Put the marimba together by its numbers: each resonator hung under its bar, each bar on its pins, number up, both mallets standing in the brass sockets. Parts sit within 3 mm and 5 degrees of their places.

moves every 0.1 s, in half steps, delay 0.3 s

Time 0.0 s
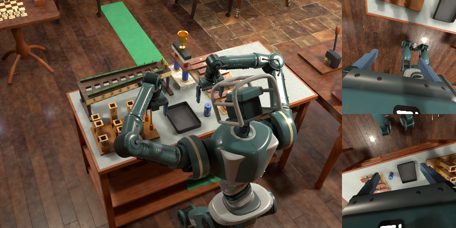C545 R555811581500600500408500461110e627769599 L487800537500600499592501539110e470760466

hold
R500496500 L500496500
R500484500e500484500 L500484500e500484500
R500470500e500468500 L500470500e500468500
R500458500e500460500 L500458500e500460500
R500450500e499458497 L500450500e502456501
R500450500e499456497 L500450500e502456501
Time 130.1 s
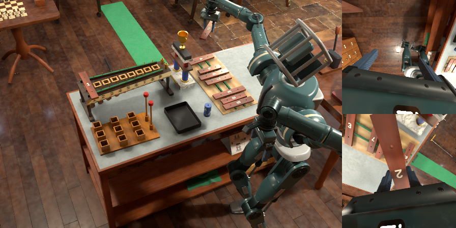C545 R566817748500600501405500532039e622775699 L594783481500600499480501598110e661743451

R428470432498464499500
R428474430499464502500
R427474427499464502500e462450475
R422474423499462502500e455440468
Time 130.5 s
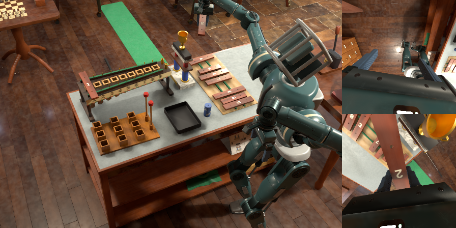C545 R549805732501600500400501500039e613772697 L594783481500600499480501598110e661743451

R414472416499458502500
R409472412499458502500
R410476410499458502500
R420484418499460502500
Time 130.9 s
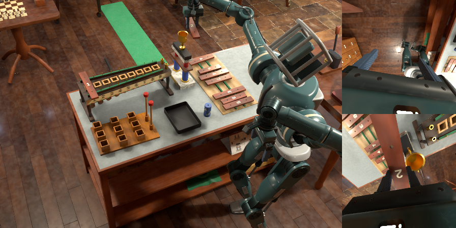C545 R534800717501600501403501474039e603761690 L594783481500600499480501598110e661743451

R442498444497472501500
R466508470497484503500
R487508489499492504500
R498502499
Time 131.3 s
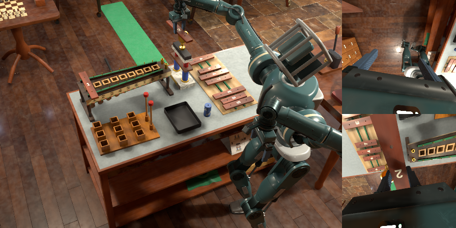C545 R518797700501600501415501448039e588755680 L594783481500600499480501598110e661743451

hold
hold
B501501500
B507503499
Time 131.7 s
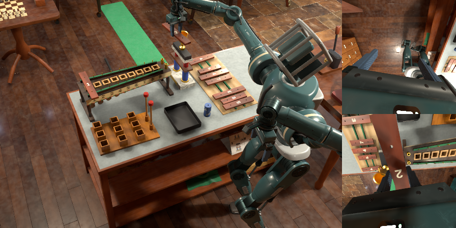C545 R516798699500600500417500445039e588755680 L594783481500600499480501598110e661743451

B517508498
B528514497
B537519496
B545523494
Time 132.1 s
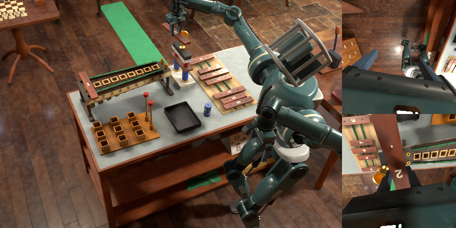C545 R514798697499600500416499445039e585755678 L592783480500600499480501598110e658743448

B551525493
B555527493
B556528494
B555527494
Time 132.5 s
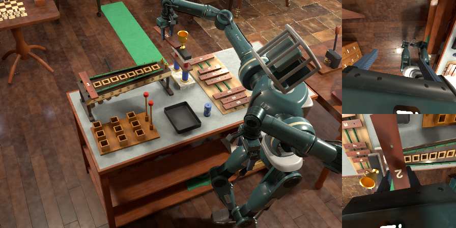C545 R499798686499600500415499447039e570755665 L573783467500600499482501598110e639743435

B552525494
B547523494
B539520495
B530515496
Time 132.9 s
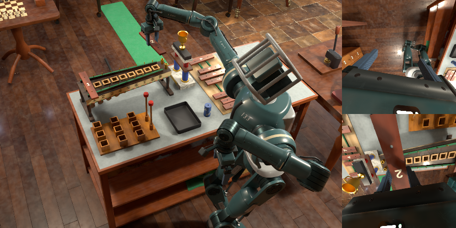C545 R479798672500600500414500448039e550755650 L549783452501600499483501599110e615743419

B520510497
B510505499
B506502500
B512502499
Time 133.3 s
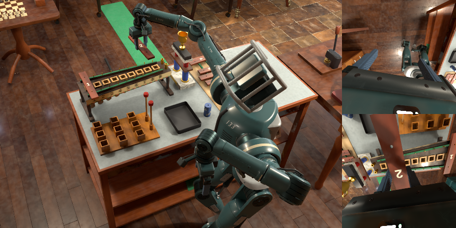C545 R467798664500600500414500450039e539755642 L534783443501600500485501599110e600743409

B524503497
B537505496
R493502497 B547508495
B555509494
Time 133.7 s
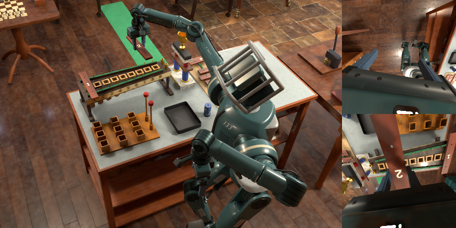C545 R462798663499600500413499450039e534755640 L527783441500600499485501599110e594743407

B559509494
B562510494
B562510493
B560509493
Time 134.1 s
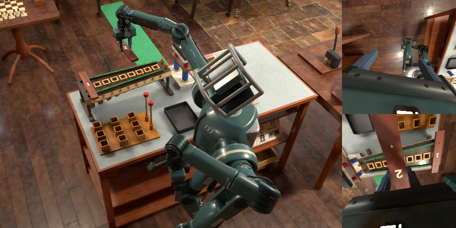C545 R443798658499600500413500451039e513755634 L505783436500600499487501599110e569743400

B555508494
B548507495
B540506496
B530505497
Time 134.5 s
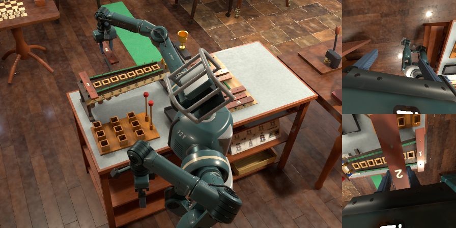C545 R417798653500600500412500453039e489755628 L474783429501600499489501599110e541743393

B519503498
hold
hold
hold
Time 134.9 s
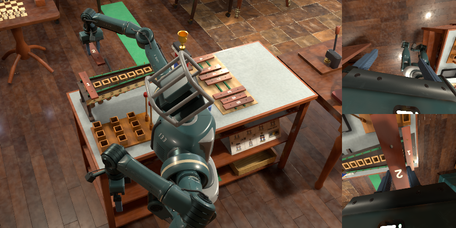C545 R406798651500600500411500454039e476755625 L461783426501600499490501599110e526743389

hold
hold
hold
hold
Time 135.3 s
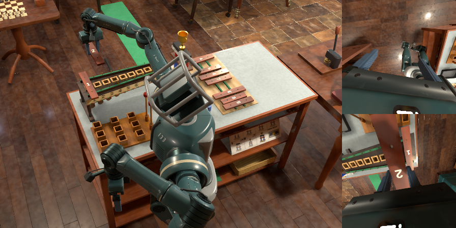C545 R407798651499600500411500454039e477755625 L463783427500600499490501599110e526743390

R502522501
R500548500
R499576502
R499598502
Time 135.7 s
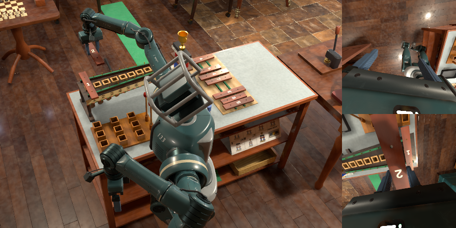C545 R407800651500600500411500454039e477755625 L462783427500600499490501599110e526743389

R502610501
R502610501500502500500
R500604500
R500594500
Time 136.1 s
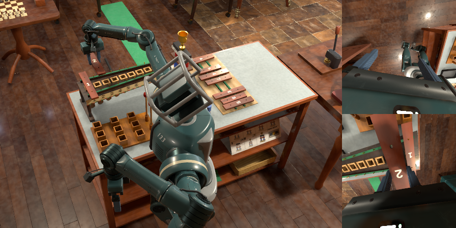C545 R407821651500600500411500454039e479762630 L462783427500600499490501599110e526743389

R502568501
R500540500
R500516500
hold
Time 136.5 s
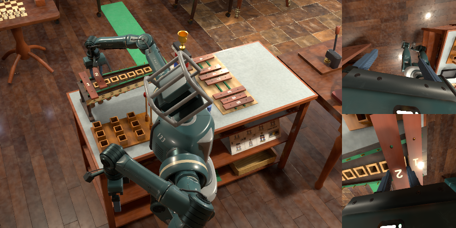C545 R408842652500600500411500455039e478769632 L462783427500600499490501599110e526743389

hold
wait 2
R496504500
R492508499501500498500
R494510498
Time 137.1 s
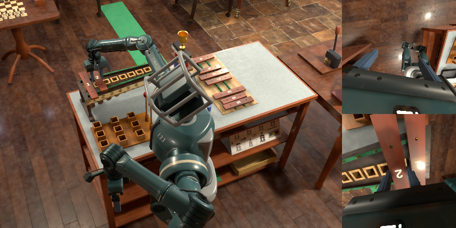C545 R408843652500600500411500455039e478770632 L462783427500600499490501599110e526743389

R498508499
R500510500
R500510500
R500512500
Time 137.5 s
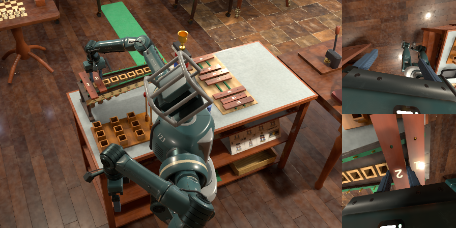C545 R406845651501600500411501455039e476770631 L462783427500600499490501599110e526743389

R500512500
R502514501
R502516501
R500514500
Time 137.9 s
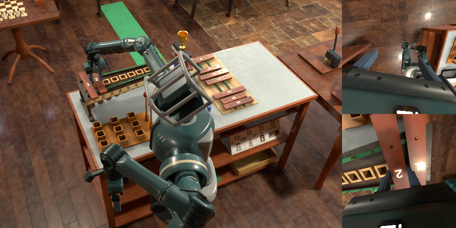C545 R406848651501600500411501455039e475771631 L462783427500600499490501599110e526743389

R500510500
hold
hold
R500502500500500500510
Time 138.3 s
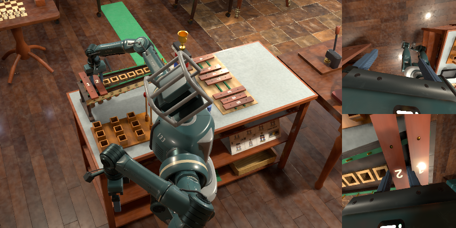C545 R407851652501600500411501455039e475772631 L462783427500600499490501599110e526743389

R500502500500500500503
R500500500
hold
R500496500
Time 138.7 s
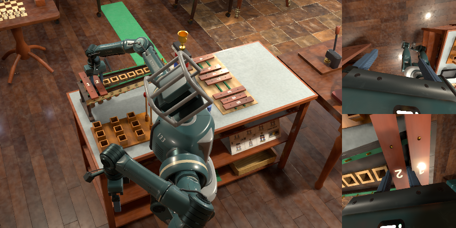C545 R407851652501600500411501455046e475772631 L462783427500600499490501599110e526743389

R500472500
R500448500500502500500
R504434500500504500500
R515436499500508500505
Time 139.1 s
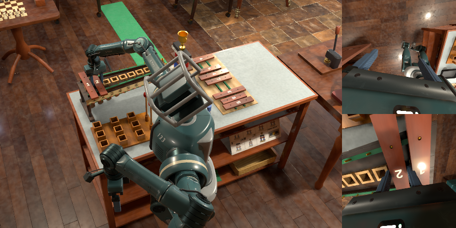C545 R407850651501600500411501455042e475771631 L462783427500600499490501599110e526743389

R544458497501524498500e557498524
R570484497501536498500e584536543
R569502494500534500500e582568544
R554508493498528499500e564598533
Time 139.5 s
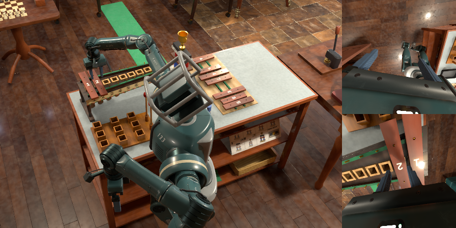C545 R409837651500600500408500460047e483768634 L462783427500600499490501599110e526743389

R547510490499524497500e542640520 Le501502498
R548508493501524498500e526652504
R559510492500530500500
R576512492501538498500e540602485
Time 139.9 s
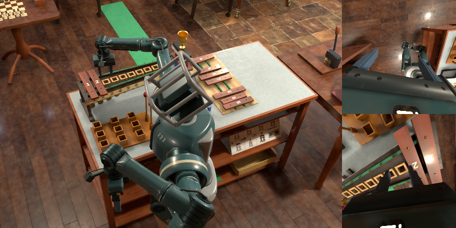C545 R423836649500600500401500483047e498791641 L462783427500600499490501599110e526743389

R582512493501542498500e563554492
R586512492501544498500e576522497
R589512491499546497500e583512495
R593512491499548497500e590510489
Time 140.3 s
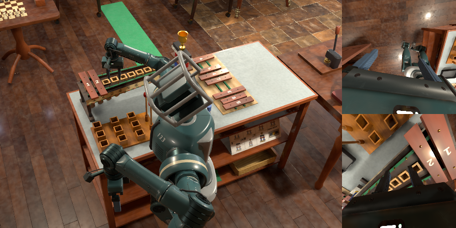C545 R436838647499600500400499508047e507813639 L462783427500600499490501599110e526743389

R600512489499550497500e597508481
R602514490501552498500e598512473
R596520490501550498500e592516467
R571524493498540499500e568516468
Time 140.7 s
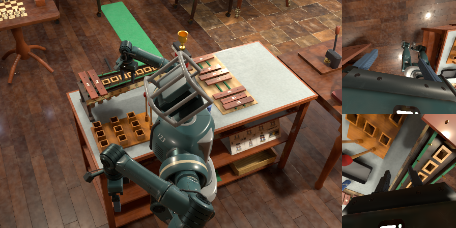C545 R459841645500600500412500547047e527817636 L462783427500600499490501599110e526743389

R542524497498526499500
R520518499501514498500
hold
hold
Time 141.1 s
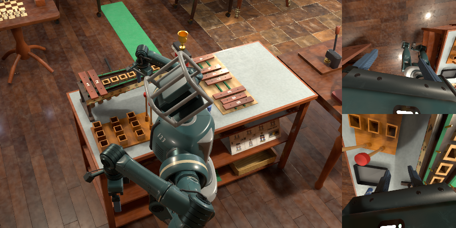C545 R474845643499600500429499570047e542821629 L463783427500600499490501599110e526743389

hold
B494500497
B483500492
B469499484
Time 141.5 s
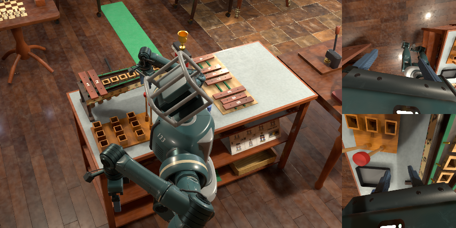C545 R475846643500600501431500573047e542821628 L462783427500600499490501599110e526743389

B456499478
B447500473
B442500471
B443500471
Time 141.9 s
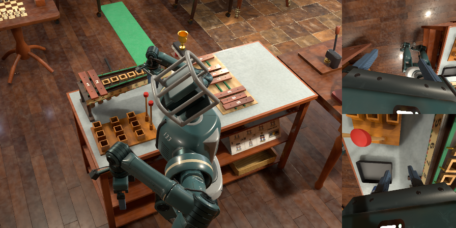C545 R493846646500600501435500576047e560821629 L471783431501600499494501600110e533743391

B447500473
B455500477
B467499483
B482499490
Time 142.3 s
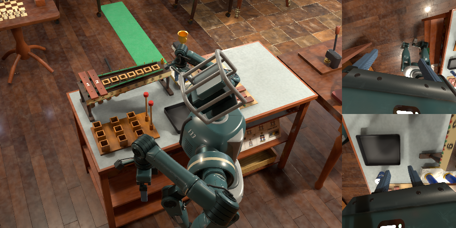C545 R531846651500600500442500581047e596821628 L490783439500600499503501600110e547743393

B494499496
B495495496
B488488492
B479481486
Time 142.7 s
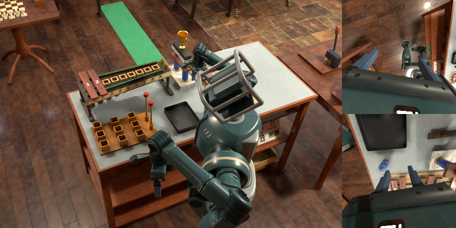C545 R546846652500600500445499583047e610821626 L497783441500600499507501600110e553743394

B473475481
B469471478
B466469476
B465469476
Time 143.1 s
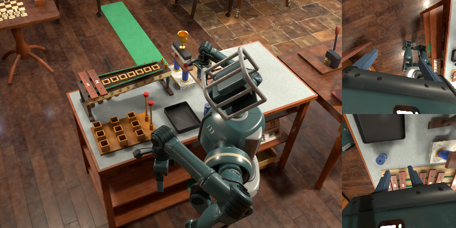C545 R560846660500600501448500585047e623821632 L503783451500600499511501599110e557743402

B467470477
B471473479
B476477483
B482483488
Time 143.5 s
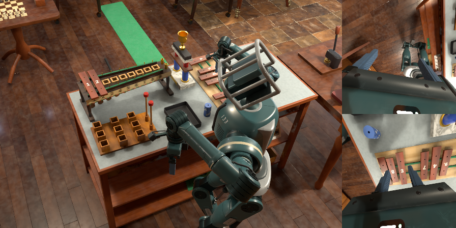C545 R588846673500600500454500589047e648821641 L515783470500600499518501598110e565743416

B489490492
hold
hold
hold
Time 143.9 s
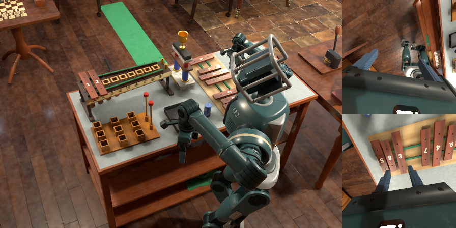C545 R604846680500600500458500591047e662821645 L523783480500600499522501598110e570743424

hold
hold
hold
hold
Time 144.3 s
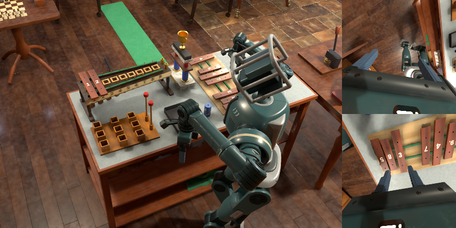C545 R603846680500600500458500591047e662821645 L522783479500600499522501598110e570743423

R500526500
R499558502
R499588502
R497608501
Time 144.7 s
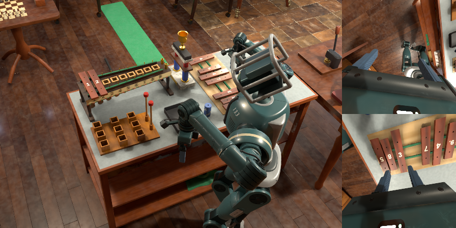C545 R603848680500600500458500591047e663821644 L522783479500600499522501598110e570743424

R497616501
R497608503
R497580501
R498550499
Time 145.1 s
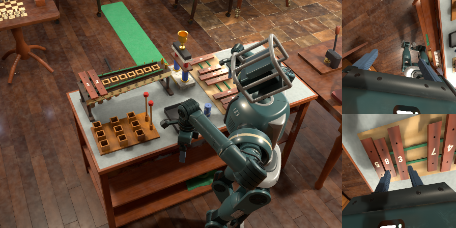C545 R603871680501600500458500591047e665825639 L522783479500600499522501598110e570743424

R500524500
hold
hold
hold
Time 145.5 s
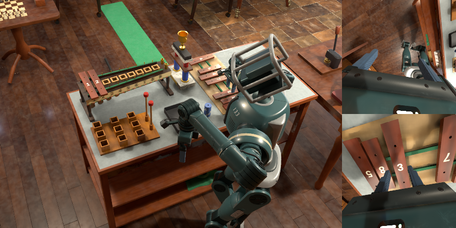C545 R603884680500600500458500591047e664827638 L522783479500600499522501598110e570743424

hold
R500516504
R499534508497500501500
R498540506
R497534501
R500518500
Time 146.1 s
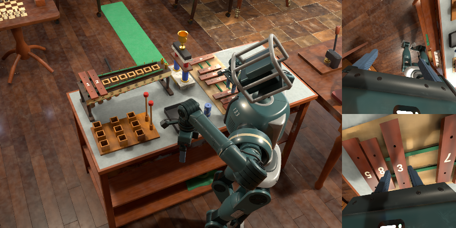C545 R603886681500600500458500591047e663828638 L522783479500600499522501598110e570743424

R500506500
hold
hold
R500500500500500500484
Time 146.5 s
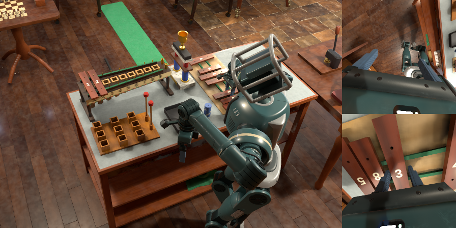C545 R602892681500600499458501591047e663829638 L522783479500600499522501598110e570743424

hold
hold
hold
hold
